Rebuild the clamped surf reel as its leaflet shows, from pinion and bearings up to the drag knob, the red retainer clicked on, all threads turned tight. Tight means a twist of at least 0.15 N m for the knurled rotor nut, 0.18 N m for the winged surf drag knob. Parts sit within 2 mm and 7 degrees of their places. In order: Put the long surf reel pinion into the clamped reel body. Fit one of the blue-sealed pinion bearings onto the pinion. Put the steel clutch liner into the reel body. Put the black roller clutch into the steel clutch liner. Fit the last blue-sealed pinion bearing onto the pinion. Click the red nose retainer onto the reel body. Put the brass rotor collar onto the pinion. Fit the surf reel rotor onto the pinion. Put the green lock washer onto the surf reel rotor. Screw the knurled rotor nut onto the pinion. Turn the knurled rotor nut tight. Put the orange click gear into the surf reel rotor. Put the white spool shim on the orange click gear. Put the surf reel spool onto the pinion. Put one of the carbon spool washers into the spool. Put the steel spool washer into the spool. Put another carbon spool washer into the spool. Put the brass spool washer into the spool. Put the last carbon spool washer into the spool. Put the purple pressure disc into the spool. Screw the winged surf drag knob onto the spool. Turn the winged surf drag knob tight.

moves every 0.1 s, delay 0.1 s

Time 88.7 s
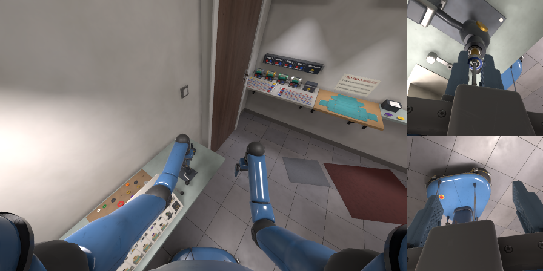C548 R557687346500600500600500498094e554653270 L471704375500600500598500481019e455639297

hold
L500500500
L500501500
L500501500
L500502500
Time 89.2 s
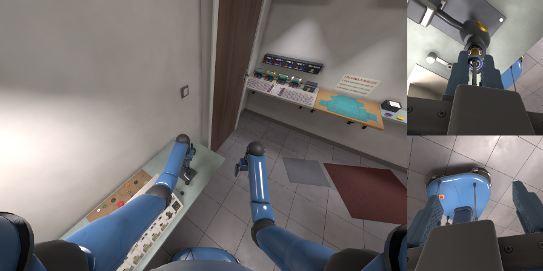C548 R557687346500600500600500498094e554653270 L471704375500600500598500481019e455639297

L500504500
L499504500
L499504500
L499505499
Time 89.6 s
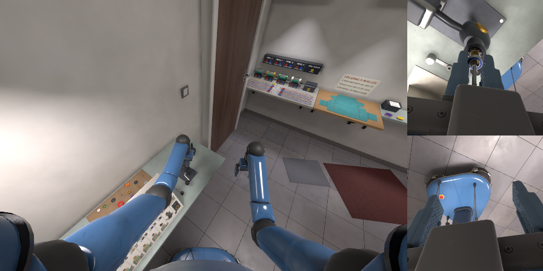C548 R557687346500600500600500498094e554653270 L470705376500600500598500481019e455639297

L500506499
hold
L500500501
L499500500
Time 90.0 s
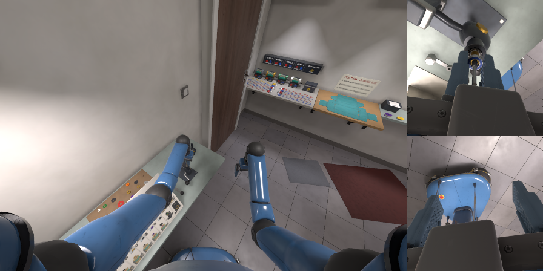C548 R557687346500600500600500498094e554653271 L471706376500600500598500481019e455639298

hold
hold
hold
hold
